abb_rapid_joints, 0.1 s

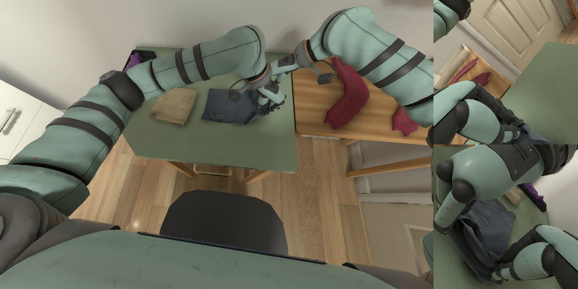R joints 74 54 -50 94 119 -77 -15, 560 -104 810, 0 2 -100, 11 99 2, 0, tips 12 33 106, 17 43 106, 3 41 106. L joints 82 27 -56 94 105 -80 3, 470 -96 811, 0 0 -100, 11 99 0, 0, tips 11 -30 105, 18 -40 105, 4 -42 106. Torso joints 128. Base. Camera 208 9 1203, 33 8 -94, 13 -99 -4
T_ROB_R: MoveAbsJ [74.2,54.0,-50.0,93.6,119.1,-77.0,-14.7], vmax, fine, tool0;
T_ROB_R: g_MoveTo 0.0;
T_ROB_R: Set_thumb [12.0,32.6,106.2];
T_ROB_R: Set_index [16.6,43.4,105.8];
T_ROB_R: Set_middle [2.6,41.2,105.6];
T_ROB_L: MoveAbsJ [82.1,26.7,-55.9,94.2,104.7,-80.2,2.7], vmax, fine, tool0;
T_ROB_L: g_MoveTo 0.0;
T_ROB_L: Set_thumb [11.4,-29.7,105.1];
T_ROB_L: Set_index [18.3,-40.0,104.8];
T_ROB_L: Set_middle [4.3,-41.9,105.5];
Set_torso [128.0];
Set_base [0.0,0.0,0.0];

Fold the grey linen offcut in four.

T_ROB_R: MoveAbsJ [76.8,52.9,-50.7,93.6,119.2,-77.9,-11.7], vmax, fine, tool0;
T_ROB_R: Set_thumb [14.2,53.1,99.2];
T_ROB_R: Set_index [16.3,31.3,100.9];
T_ROB_R: Set_middle [3.6,35.6,102.5];
T_ROB_L: MoveAbsJ [82.0,29.7,-54.8,97.4,105.8,-80.3,4.3], vmax, fine, tool0;
T_ROB_L: Set_thumb [14.1,-46.0,99.5];
T_ROB_L: Set_index [16.8,-32.3,101.8];
T_ROB_L: Set_middle [3.8,-37.3,103.1];
Set_base [-0.1,0.1,0.0];
